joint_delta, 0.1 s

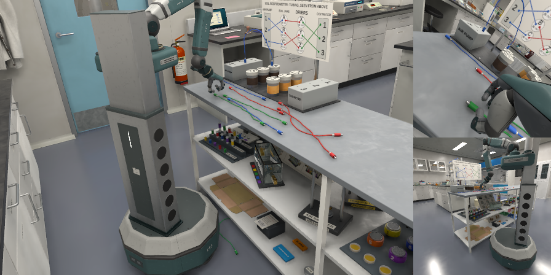R joints 17 60 134 -52 10, 427 -90 823, 4 9 -99, 91 -42 0, 10, tips 17 29 106, 18 65 107, 7 44 74. Torso joints 762. Base. Camera -1040 -1136 1437, 71 55 -44, 58 -81 -8

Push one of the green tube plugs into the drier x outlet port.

R499504497499501499t499500499i500500500m500500500 B500500500
